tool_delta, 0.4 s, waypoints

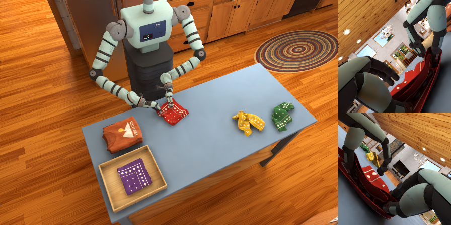R -29 1228 852, 59 78 -19, 75 -62 -24, 0, tips 13 30 106, 20 42 106, 3 42 106. L 39 1227 898, 13 75 -65, -13 66 74, 43, tips 13 -10 104, 18 -66 105, 3 -67 106. Base. Camera 2098, 2 82 57, 100 -3 0

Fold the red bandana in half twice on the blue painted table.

R497497506501501500500t501517494i498490497m501495497 L500501501500501501507t500506500i500500500m500500500 B501500500
